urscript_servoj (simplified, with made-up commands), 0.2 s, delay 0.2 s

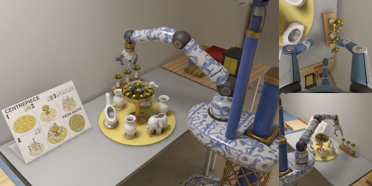R joints -17 46 -13 61 -9 60 55, 705 50 260, 27 -25 -93, 70 -61 37, 72, tips 0 -44 147, 38 22 147, -38 22 147. Torso joints 580. Base. Camera -444 1310 1130, 54 -65 -53, -76 -65 1
servoj([-0.3049, 0.8045, -0.2219, 1.0603, -0.1535, 1.0555, 0.9517])
rq_move(126)
set_thumb([0.000, -0.044, 0.147])
set_index([0.038, 0.022, 0.147])
set_middle([-0.038, 0.022, 0.147])
set_torso([0.580])
set_base([0.000, 0.000, 0.0000])

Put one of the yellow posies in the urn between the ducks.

servoj([-0.1574, 0.8391, -0.0494, 1.0169, -0.1402, 0.8963, 0.4570])
rq_move(125)
set_thumb([0.000, -0.045, 0.147])
set_base([0.000, 0.000, -0.0001])
